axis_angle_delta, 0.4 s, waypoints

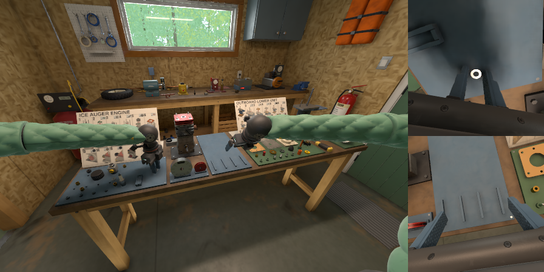R 647 -337 126, 57 0 -82, -1 -100 0, 106. L 724 78 12, 0 0 -100, 86 -51 0, 26. Base. Camera 148 -26 517, 83 -22 -50, -26 -97 0

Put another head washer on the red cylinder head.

right position: 0.0 0.0 0.0
left position: 0.0 0.0 0.4; rotation: -0.57 0.82 0.03 0.2; gripper: 1.0
base: 0.0 0.0 0.0
